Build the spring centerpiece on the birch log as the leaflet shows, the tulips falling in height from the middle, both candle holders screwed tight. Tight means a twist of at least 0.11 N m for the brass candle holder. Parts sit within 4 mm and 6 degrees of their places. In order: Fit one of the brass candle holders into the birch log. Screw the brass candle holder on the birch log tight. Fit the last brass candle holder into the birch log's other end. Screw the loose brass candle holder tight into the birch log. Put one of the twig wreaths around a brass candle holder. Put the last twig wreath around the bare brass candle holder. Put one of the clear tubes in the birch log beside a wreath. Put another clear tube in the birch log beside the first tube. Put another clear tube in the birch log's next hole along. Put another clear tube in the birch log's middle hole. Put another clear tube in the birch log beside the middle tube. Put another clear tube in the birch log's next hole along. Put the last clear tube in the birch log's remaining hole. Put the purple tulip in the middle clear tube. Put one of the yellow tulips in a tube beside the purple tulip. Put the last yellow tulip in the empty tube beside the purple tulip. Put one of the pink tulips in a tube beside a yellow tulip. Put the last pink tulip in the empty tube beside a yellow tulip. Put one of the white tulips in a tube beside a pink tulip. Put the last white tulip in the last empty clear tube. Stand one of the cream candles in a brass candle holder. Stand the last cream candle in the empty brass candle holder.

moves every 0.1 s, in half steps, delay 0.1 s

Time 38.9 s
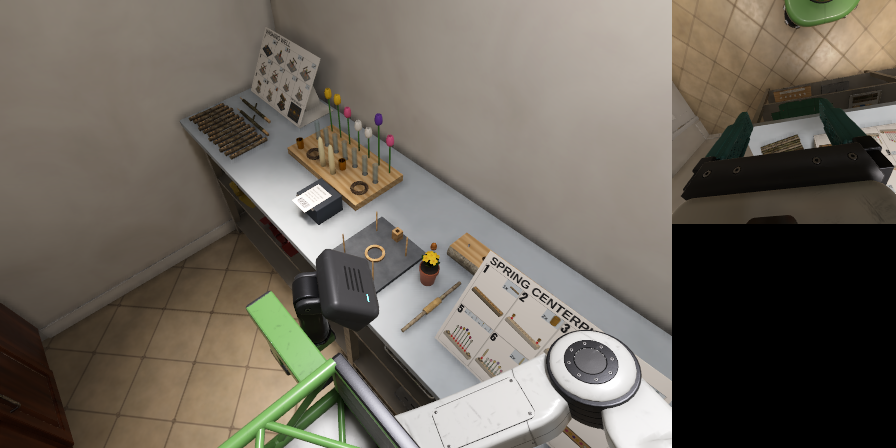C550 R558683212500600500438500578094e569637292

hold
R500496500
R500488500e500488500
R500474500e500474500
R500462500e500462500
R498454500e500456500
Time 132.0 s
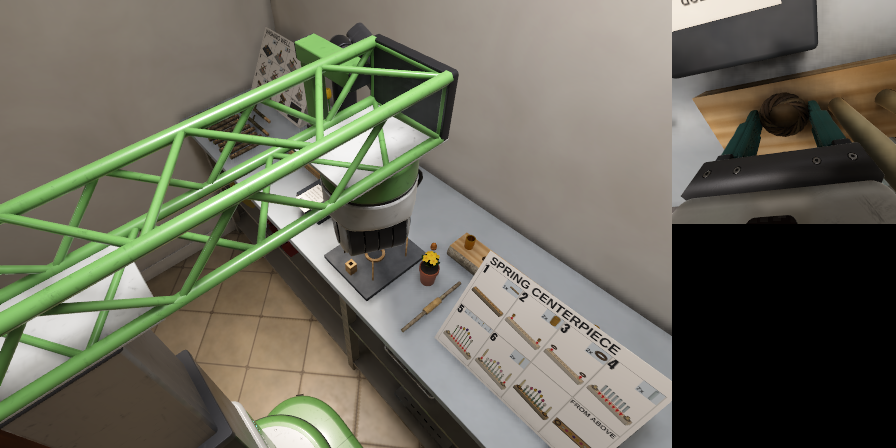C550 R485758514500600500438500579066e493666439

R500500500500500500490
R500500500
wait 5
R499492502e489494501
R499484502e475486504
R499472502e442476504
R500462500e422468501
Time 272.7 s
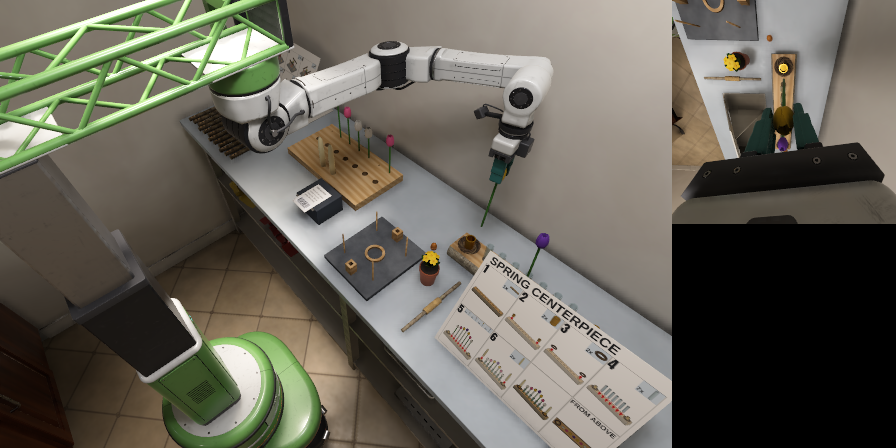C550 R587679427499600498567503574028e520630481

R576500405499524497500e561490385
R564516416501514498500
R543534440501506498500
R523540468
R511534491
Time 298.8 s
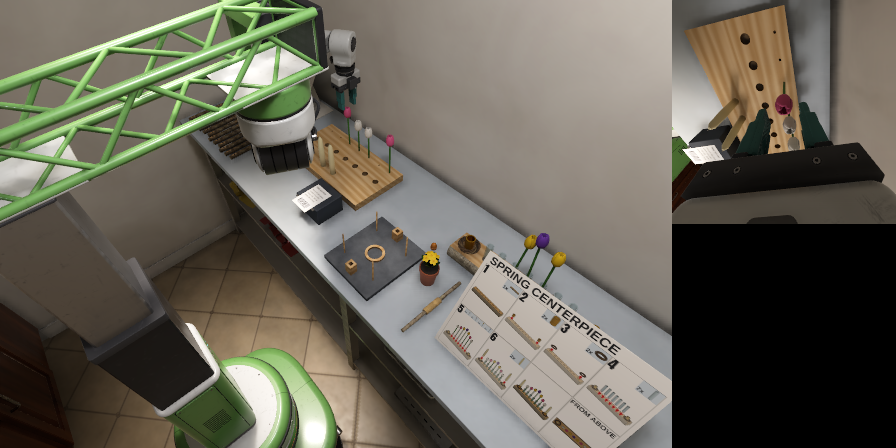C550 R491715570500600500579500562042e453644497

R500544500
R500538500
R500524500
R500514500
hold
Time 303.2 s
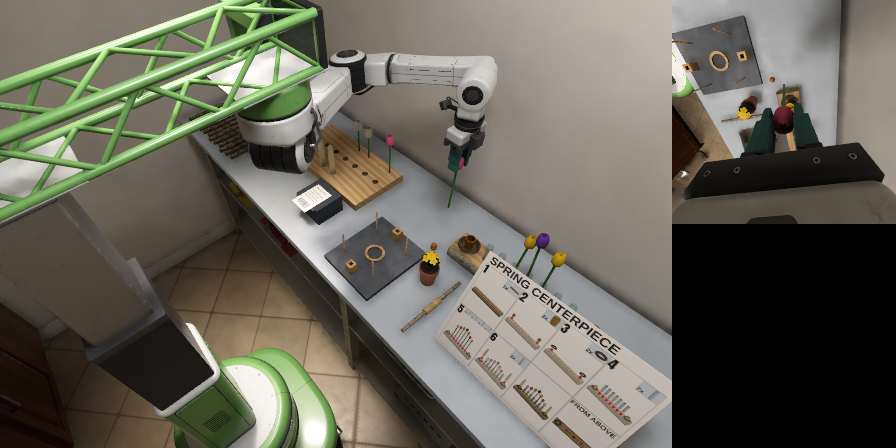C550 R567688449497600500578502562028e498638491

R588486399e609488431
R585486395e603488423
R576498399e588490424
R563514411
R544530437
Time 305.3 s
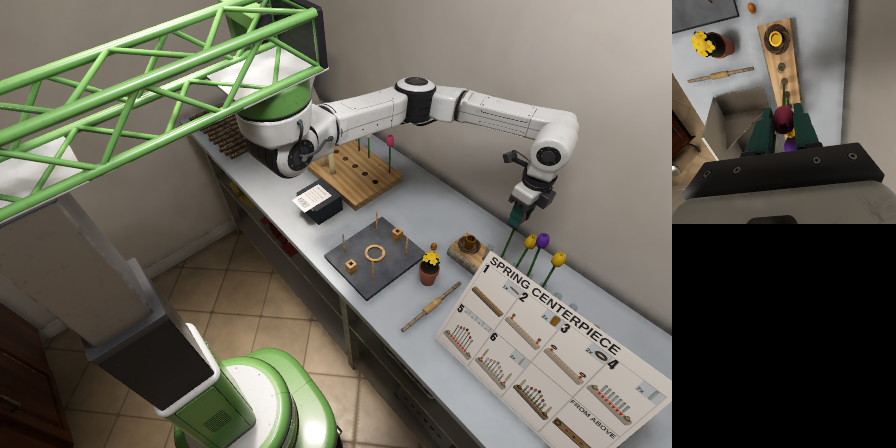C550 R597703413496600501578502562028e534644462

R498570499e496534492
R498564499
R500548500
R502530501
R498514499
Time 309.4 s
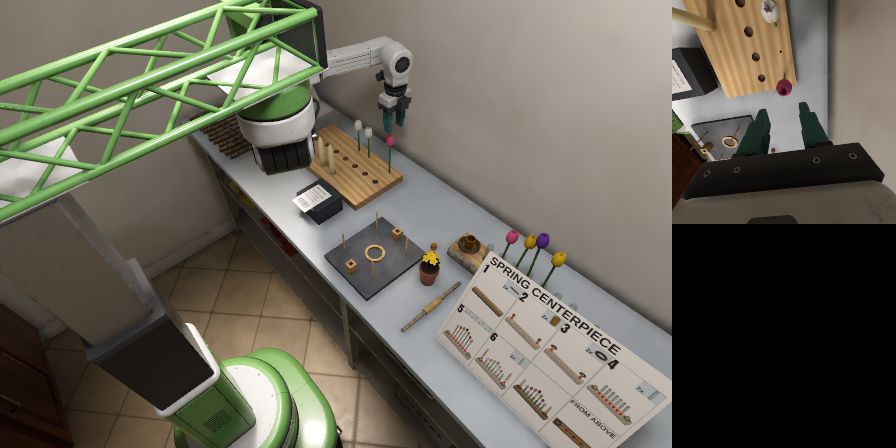C550 R528707522499600499579501562042e450644497

R496522505
R500508500
hold
hold
hold
hold
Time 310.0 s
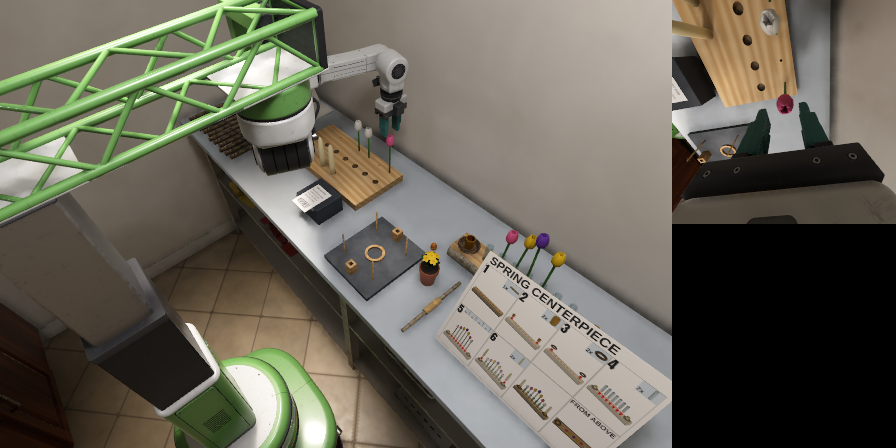C550 R526713525499600500579501562042e449646496

hold
R502506501501502498500
R502516501
R502532501
R502542501
R500544500
R500538500
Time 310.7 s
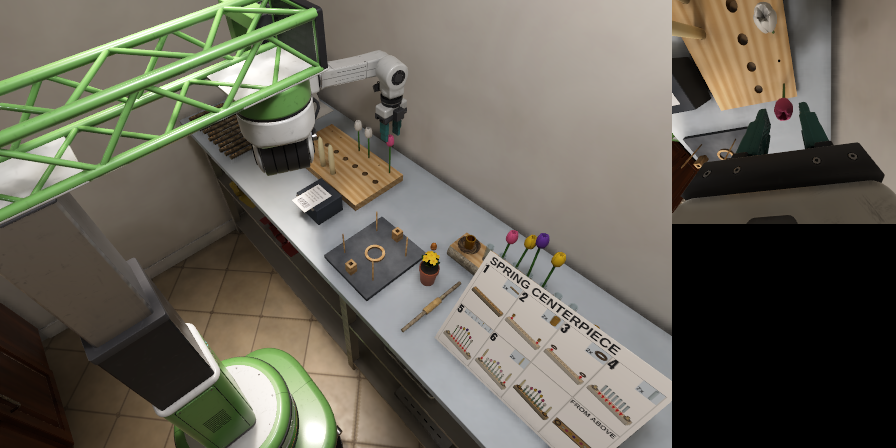C550 R527719525500600500579500561042e450650496

R500524500
R500512500
hold
hold
R500498500500500500484
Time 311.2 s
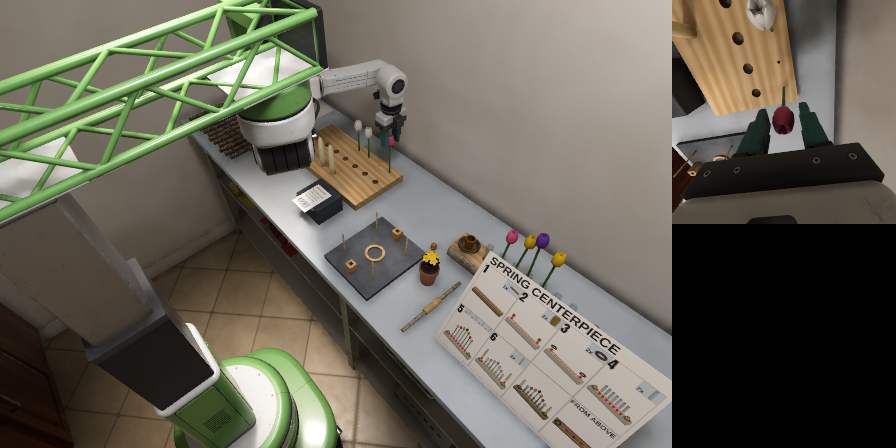C550 R527725525500600500579500561042e451653495

hold
hold
hold
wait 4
R500490500500500500497
R500478500
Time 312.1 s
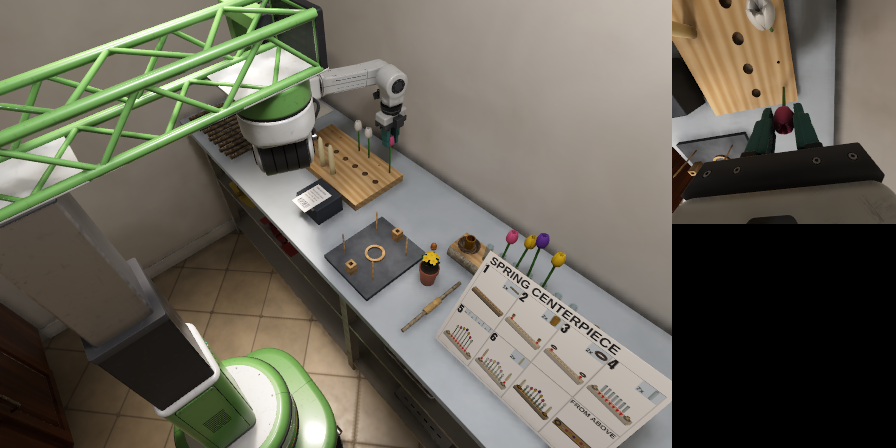C550 R527725525500600500579500561028e451653495

R500462500
R501450498e494472506
R502428494e492456510
R506410489
R518404472
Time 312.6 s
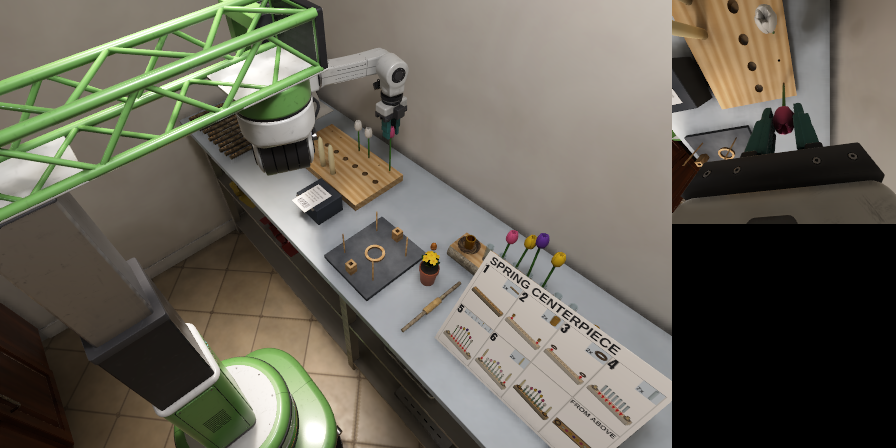C550 R527714525500600500579500561028e449647496

R533410450
R550436424e529470508
R560466402e544482506
R561482385e549496504
R560488376e556502502
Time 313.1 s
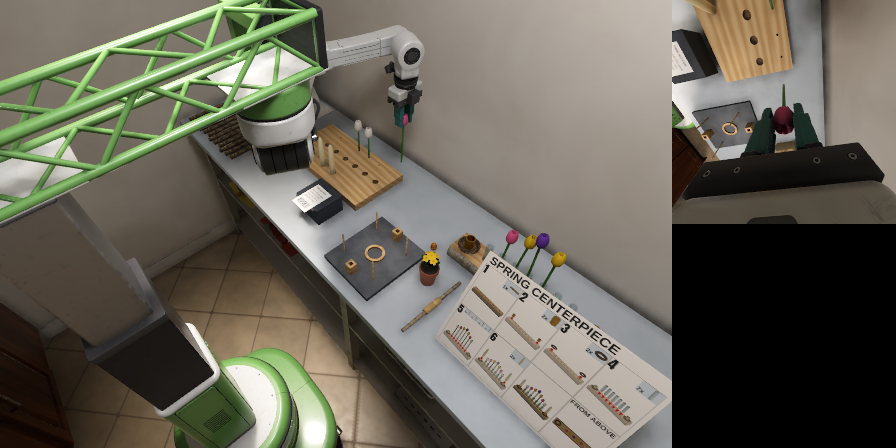C550 R535695512500600501579499561028e455637498

R557490373e563502500
R553492372499500502500e573502497
R551492371e580502493
R551490370e586502488
R549490371e592504482
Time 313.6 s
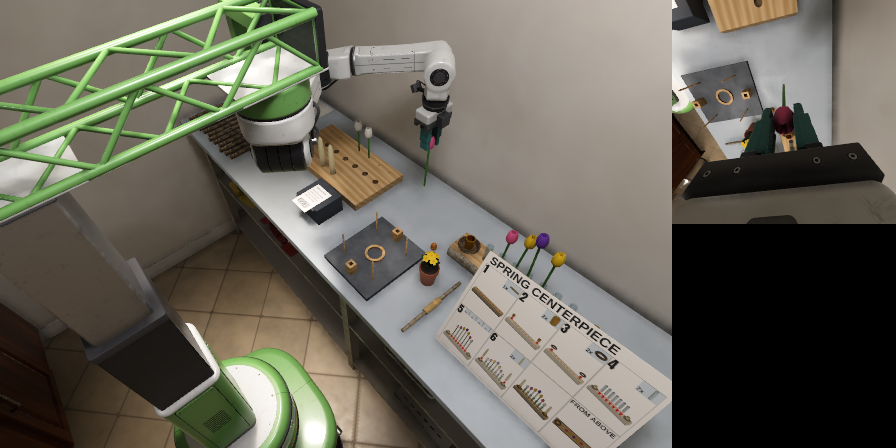C550 R552692476499600501579500561028e473638498

R549490371499500502500e601504474
R549492371e606500467
R550490369e609496458
R549490371e607498449
R551490371e609494439
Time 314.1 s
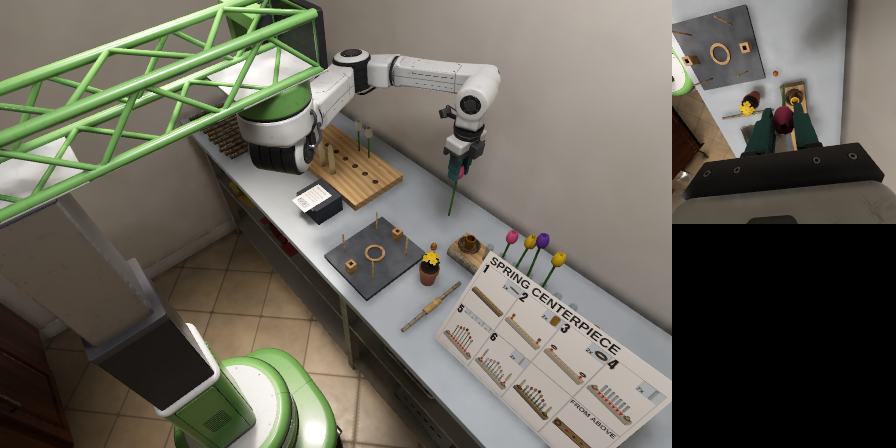C550 R565690441498600501579501561028e500638490

R555490373497500501500e608494428
R560490375e605496417
R565490378e600492409
R570492382500500500500e591490404
R583490390e586484393
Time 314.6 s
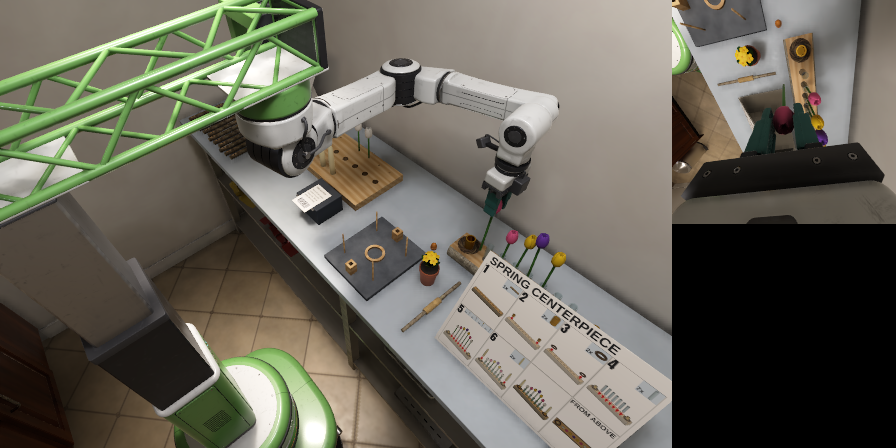C550 R580687407497600500579502561028e529636470

R593490402
R605492425
R612496447
R611508465
R604520473
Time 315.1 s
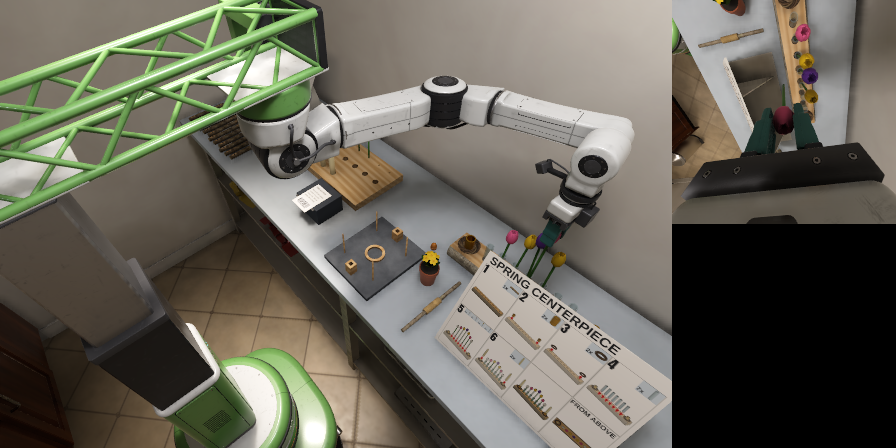C550 R606685384496600500579503561028e548632440

R576534485
R546542494
R522534503
R509518503
R503506503
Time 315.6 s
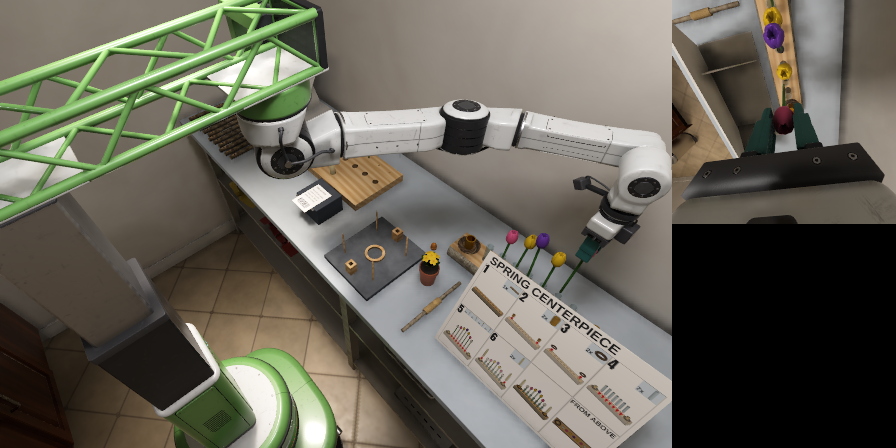C550 R622693379497600500579503561028e553634421

hold
hold
hold
hold
R499504502
R497512503502498501500
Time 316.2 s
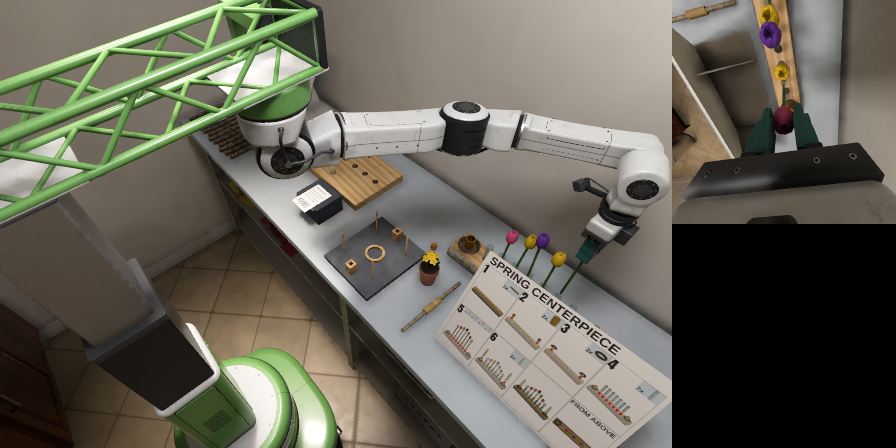C550 R623694380497600500579502561028e553635421

R497520503
R498524499
R500534500e499512496
R500546500e497516495
R500558500
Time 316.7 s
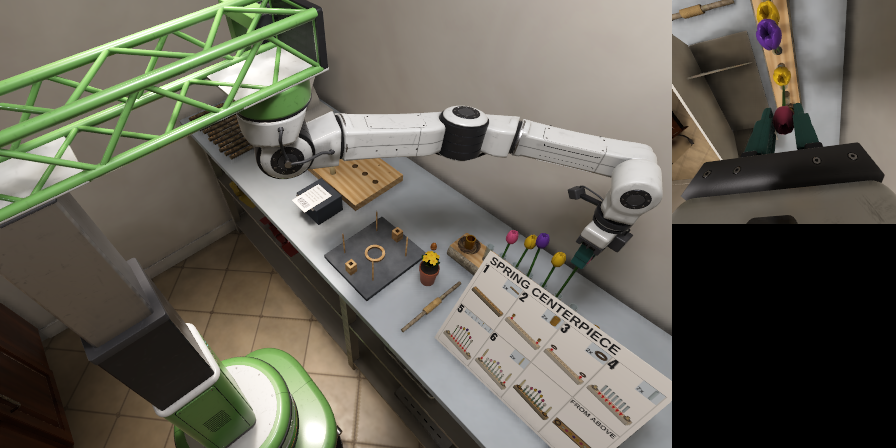C550 R623701380497600501578502562028e553637421

R500568500
R500572500
R501564498
R498548499
R498530499
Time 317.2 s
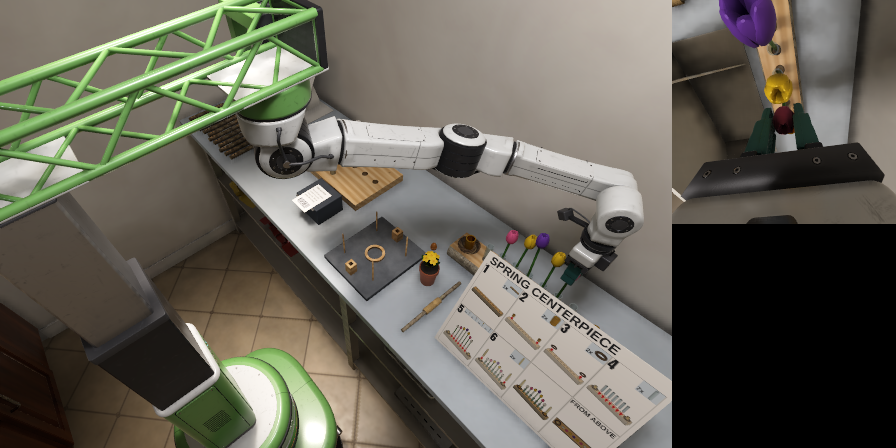C550 R623719380497600501578502562028e552646416

R500514500
hold
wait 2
R500500500500500500514
hold
hold
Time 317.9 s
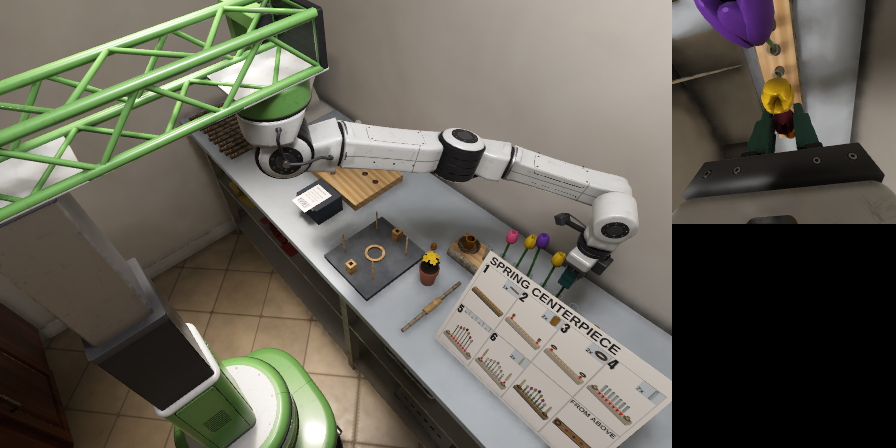C550 R623722380497600501578502562028e551648415

hold
hold
hold
R500492500
R498480499
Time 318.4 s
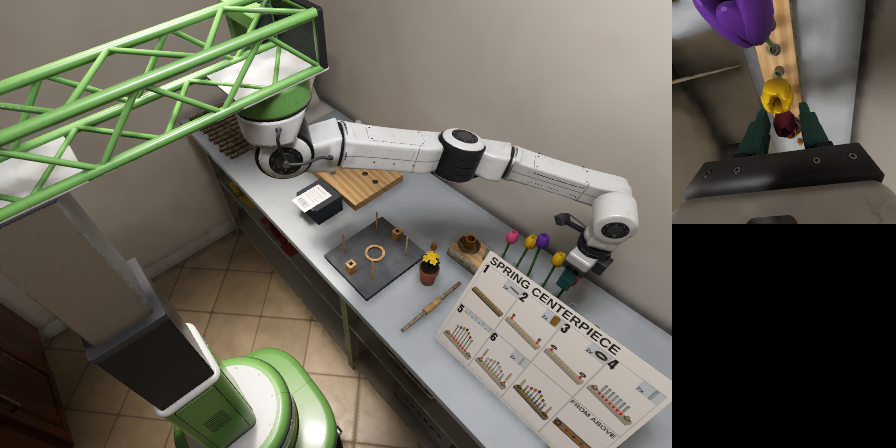C550 R623722380497600501578502562042e551648415

R500464500
R500450500
R496432505
R488420517e500458546
R475420538e490458575
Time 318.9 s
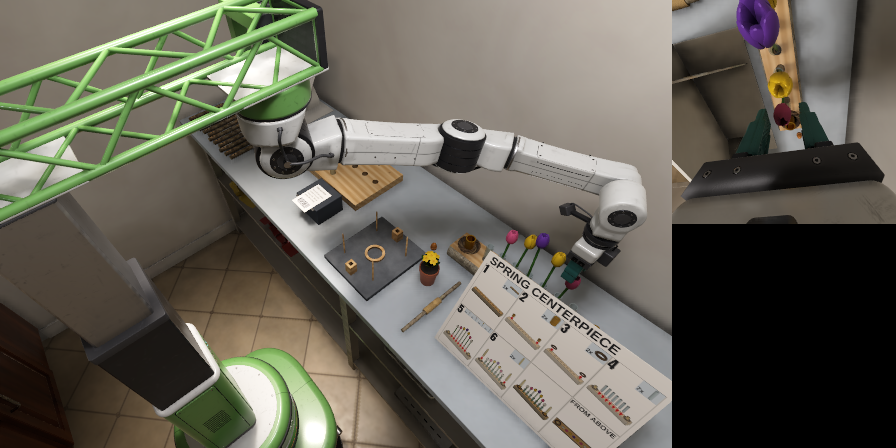C550 R622711380497600501578502562042e552643419

R456430563500500500500e479470603
R440446587e464484621
R430462603e447494630
R423480612e438500625
R421492613e427502619
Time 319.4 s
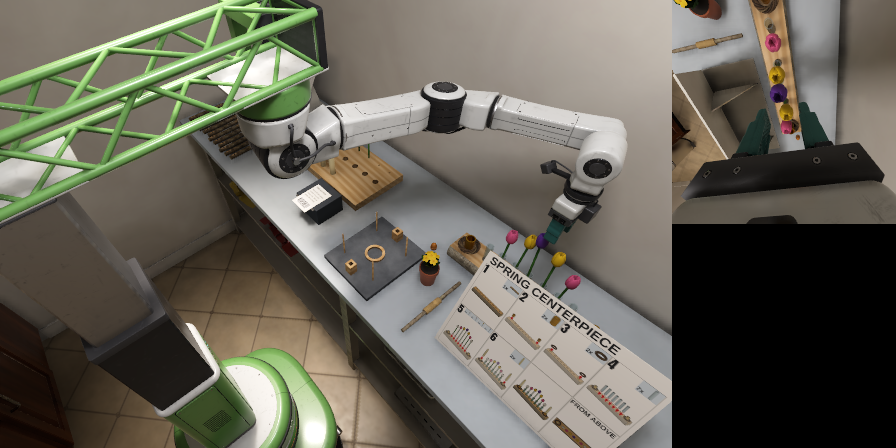C550 R610694398498600501578501562042e545636447

R420500615e417506612
R420506615e412508601
R421508613500500500500e409510590
R421510613e403512582
R422510615e398512574
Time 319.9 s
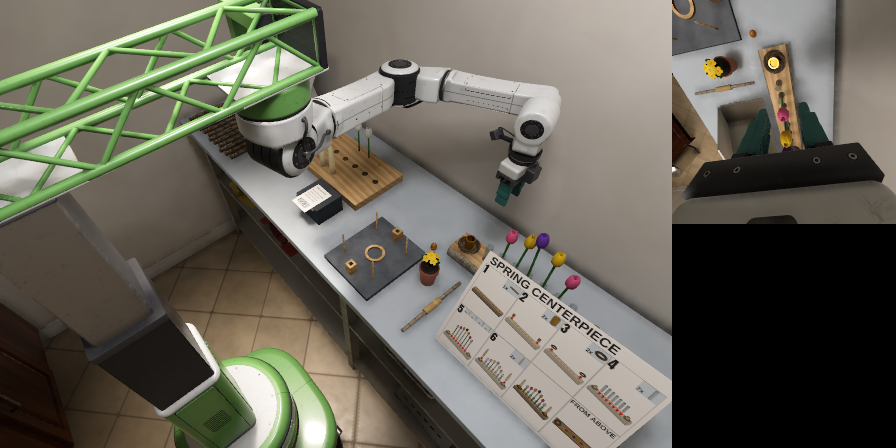C550 R592694425499600501578501562042e523638475

R422510615e394506566
R423510613e393502557
R421508611e391502548
R421508611e392500540
R423510613500500500500e393500532
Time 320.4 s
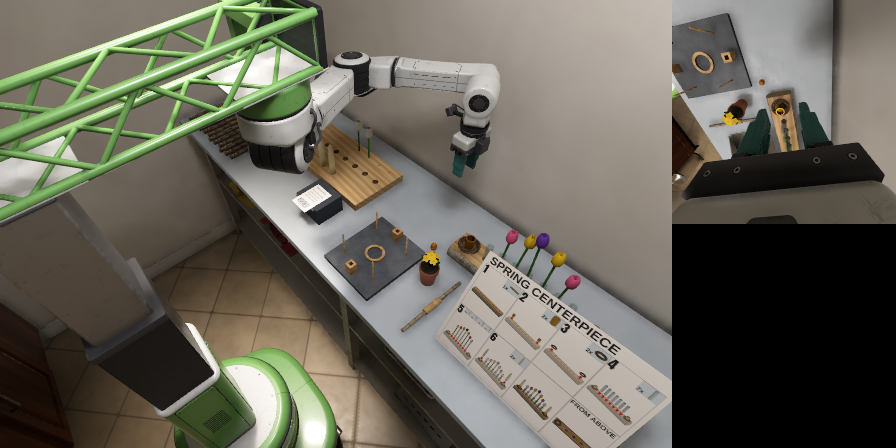C550 R571697456499600501578500562042e494639492

R423508613e393502524
R423508612e400504515
R423508612500500500500e406502509
R423508613e412498505
R423508613e420496501
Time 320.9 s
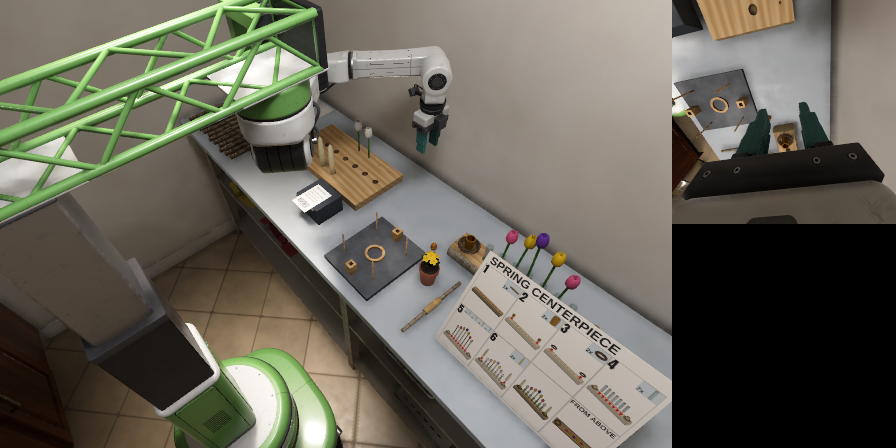C550 R548699489499600500579500562042e466640498

R423510612e427496497
R423508612e439498494
R423508612e446500493
R423512612e456500494
R423516612e468498496
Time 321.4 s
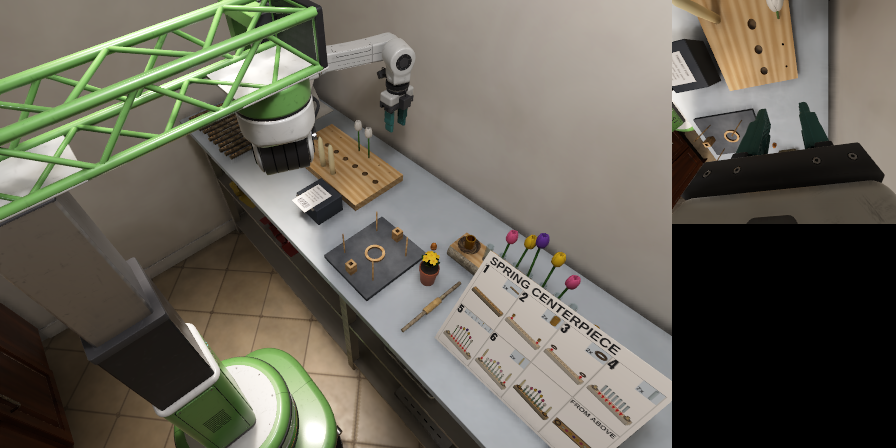C550 R529701516499600500579500562042e448639497

R423518612501500498500e476500496
R424524610
R428536603
R438550591
R454556569
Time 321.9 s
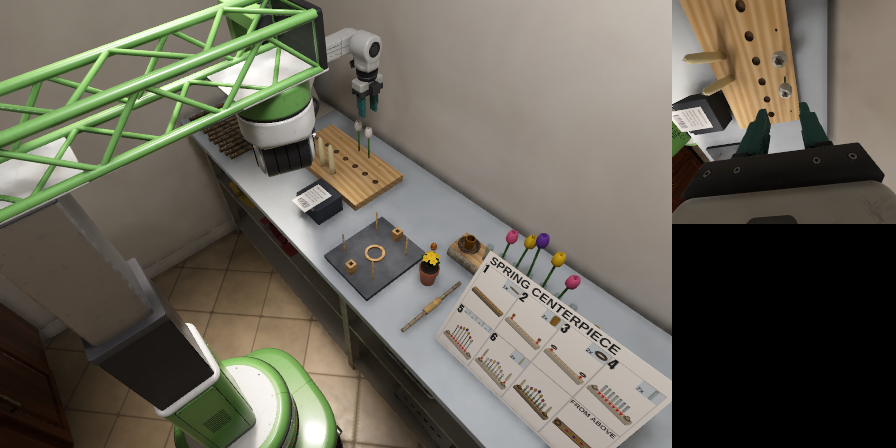C550 R507708548500600499578500562042e443641496

R474552542
R490538518
R501522504
R502508501
hold
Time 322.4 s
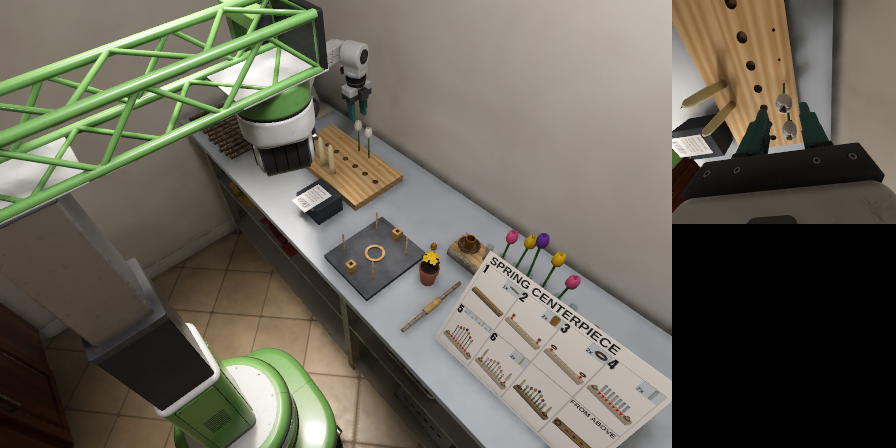C550 R500719559500600500579500562042e448647496

hold
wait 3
R501508498
R499516497
R499532497e510508501
R500542500e513514498
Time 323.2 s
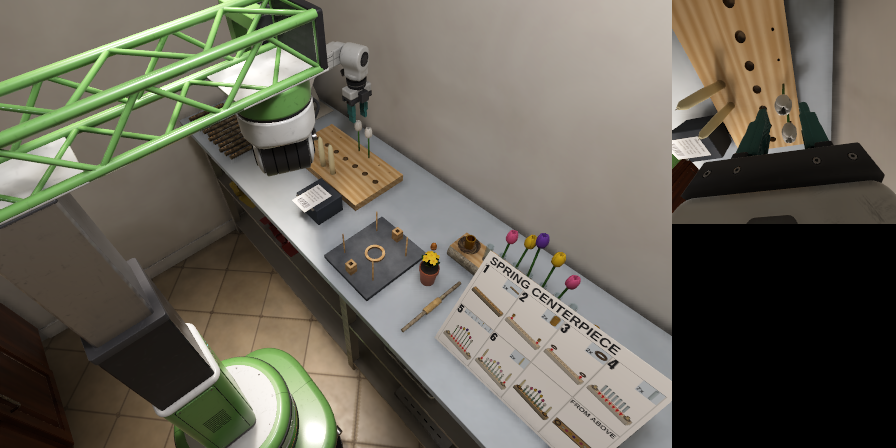C550 R500721559500600500579500562042e448648496

R500544500
R501538498
R500524500
R500512500
R500504500
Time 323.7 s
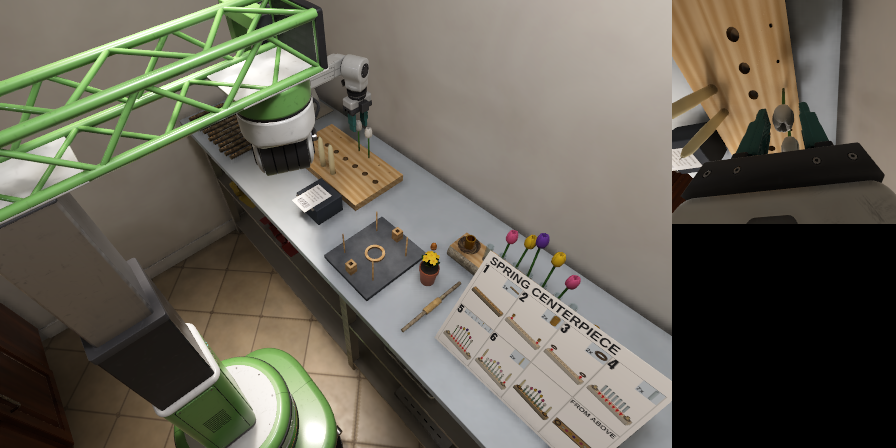C550 R500731559500600500579500562042e451652495

hold
hold
R500498500499500502484
hold
R501500498500500500500
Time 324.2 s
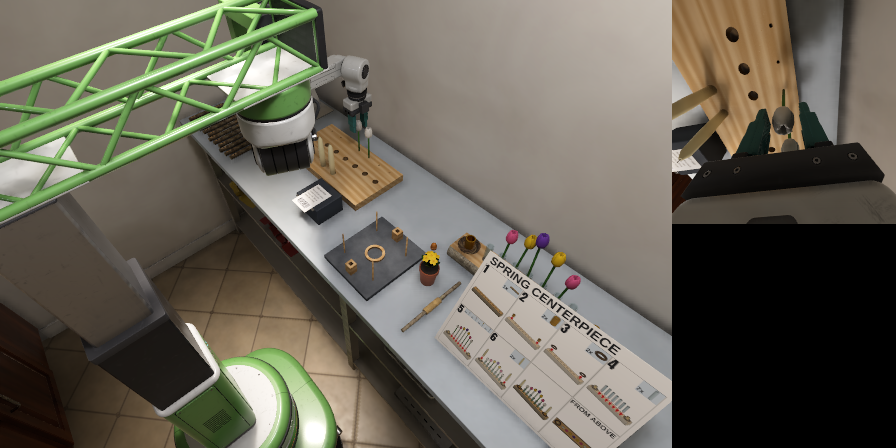C550 R500732559500600500579500562042e452653495

R499500497
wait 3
R500498500500500500497
hold
hold
R500500500
hold
R500494500
R500484500
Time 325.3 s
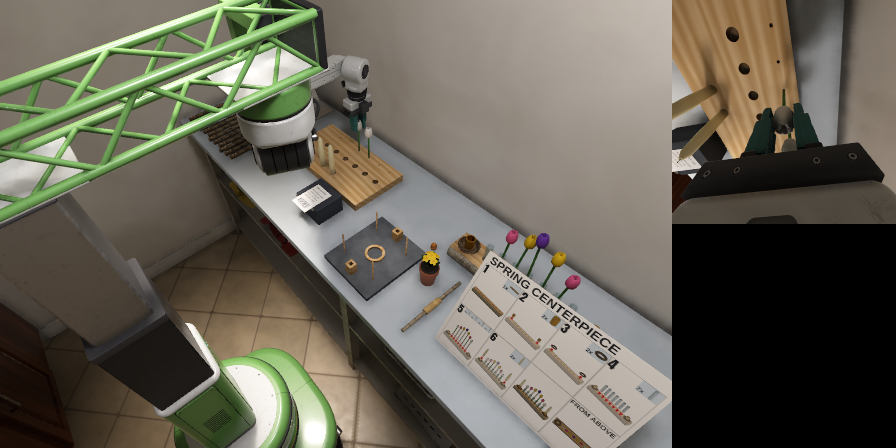C550 R500732559500600500578500562028e452653495

R500470500
R500458500
R499438497
R499418496
R502400486e472446508
